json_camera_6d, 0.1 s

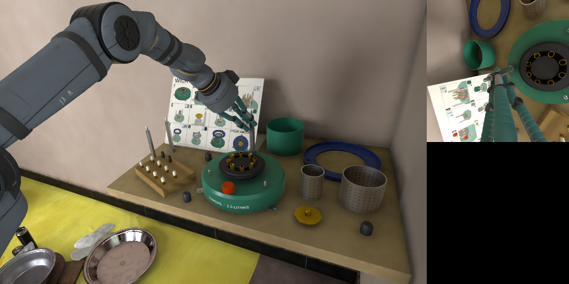R 114 -59 824, 60 46 65, 21 70 -69, 19. Base. Camera 523, -11 -88 -46
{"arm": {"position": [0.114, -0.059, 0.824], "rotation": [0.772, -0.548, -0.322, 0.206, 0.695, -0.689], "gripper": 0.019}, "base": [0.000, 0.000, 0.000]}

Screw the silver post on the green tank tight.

{"arm": {"position": [0.113, -0.060, 0.829], "rotation": [0.672, -0.456, -0.584, -0.065, 0.748, -0.660], "gripper": 0.011}, "base": [0.000, 0.000, 0.000]}
